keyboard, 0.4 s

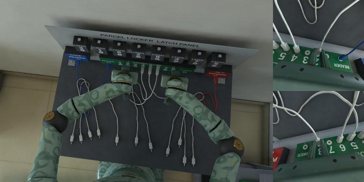R 166 1090 304, 8 85 53, -99 1 13, 13. L -49 1094 330, 6 84 53, -99 -1 12, 13. Base. Camera 1203, 0 98 21, 100 0 0

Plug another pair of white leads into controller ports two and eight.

R> d1 w7 x13 L> d1 f1 w6 x13
